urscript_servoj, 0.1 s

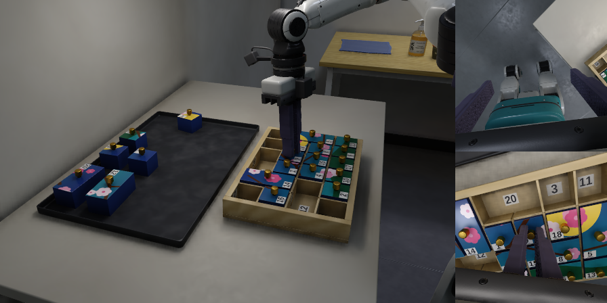R joints 72 133 -87 126 101 -77 67, 142 -508 65, -2 12 -99, -97 -24 -1, 13. L joints 137 4 -88 85 -43 98 -95, 301 -53 362, 0 0 -100, 0 -100 0, 128. Torso joints 365. Base. Camera 698 57 484, -50 -72 -48, -82 57 -1
servoj([1.2634, 2.3209, -1.5215, 2.1978, 1.7558, -1.3444, 1.1728]) # right
rq_move(230) # right
servoj([2.3890, 0.0629, -1.5398, 1.4772, -0.7592, 1.7038, -1.6538]) # left
rq_move(0) # left
set_torso([0.365])
set_base([0.000, 0.000, 0.0000])

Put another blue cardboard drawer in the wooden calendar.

servoj([1.2613, 2.3202, -1.5202, 2.1982, 1.7554, -1.3439, 1.1739]) # right
rq_move(254) # right
set_base([0.000, 0.000, -0.0003])
